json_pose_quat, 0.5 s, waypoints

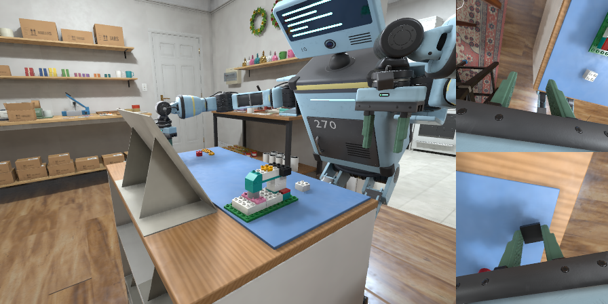R 573 -619 38, -1 -1 -100, 30 -95 1, 31. L 452 270 189, 0 0 -100, -3 -100 0, 49. Base. Camera 1020 448 304, -60 -77 -24, -78 62 -2
{"right": {"position": [0.573, -0.619, 0.038], "rotation": [0.005, 0.988, 0.152, -0.006], "gripper": 0.031}, "left": {"position": [0.452, 0.270, 0.189], "rotation": [0.000, -1.000, 0.015, 0.001], "gripper": 0.049}, "base": [0.000, 0.000, 0.000]}

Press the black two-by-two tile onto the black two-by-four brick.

{"right": {"position": [0.562, -0.438, 0.077], "rotation": [0.004, 0.994, 0.107, -0.005], "gripper": 0.027}}
